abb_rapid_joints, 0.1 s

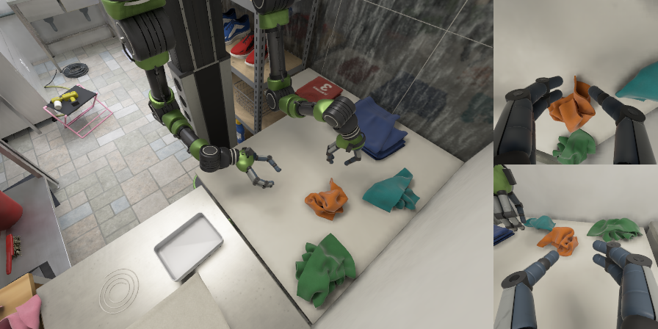R joints -2 -26 123 75 -67 22, 457 -55 1000, 87 42 -26, 44 -90 0, 50, tips 0 -34 145, 12 33 146, -12 33 147. L joints -8 11 113 -26 -92 -146, 549 201 985, 0 0 -100, 82 57 0, 38, tips 0 28 145, 12 -27 147, -12 -28 147. Torso joints 669. Base. Camera 765 -378 1710, -47 32 -82, 59 81 -2
T_ROB_R: MoveAbsJ [-2.3,-26.2,122.8,74.5,-66.8,22.2], vmax, fine, tool0;
T_ROB_R: g_MoveTo 50.3;
T_ROB_R: Set_thumb [0.0,-34.1,145.5];
T_ROB_R: Set_index [11.5,33.3,146.4];
T_ROB_R: Set_middle [-11.5,33.3,146.6];
T_ROB_L: MoveAbsJ [-8.2,11.0,112.9,-25.7,-92.0,-145.6], vmax, fine, tool0;
T_ROB_L: g_MoveTo 38.0;
T_ROB_L: Set_thumb [0.0,27.7,145.4];
T_ROB_L: Set_index [11.5,-27.3,146.8];
T_ROB_L: Set_middle [-11.5,-27.5,146.8];
Set_torso [668.6];
Set_base [0.0,0.0,0.0];

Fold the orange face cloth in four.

T_ROB_R: g_MoveTo 50.5;
T_ROB_R: Set_thumb [0.0,-34.7,145.6];
T_ROB_R: Set_index [11.5,34.2,146.3];
T_ROB_R: Set_middle [-11.5,33.5,146.6];
T_ROB_L: MoveAbsJ [-10.8,11.6,105.9,-29.3,-88.9,-137.2], vmax, fine, tool0;
T_ROB_L: g_MoveTo 31.9;
T_ROB_L: Set_thumb [0.0,23.2,144.4];
T_ROB_L: Set_index [11.5,-22.8,145.8];
T_ROB_L: Set_middle [-11.5,-23.0,145.8];
